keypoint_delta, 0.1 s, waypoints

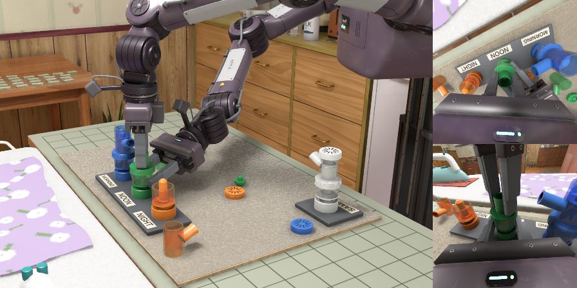R -139 458 1037, -63 30 -72, -75 0 66, 41. L -143 414 1032, -1 100 0, -2 0 100, 25. Base. Camera 1371, 0 35 94, 100 -1 0

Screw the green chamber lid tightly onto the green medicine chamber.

R500500500497501502504501494 L499502500526501487478501513 B500500500
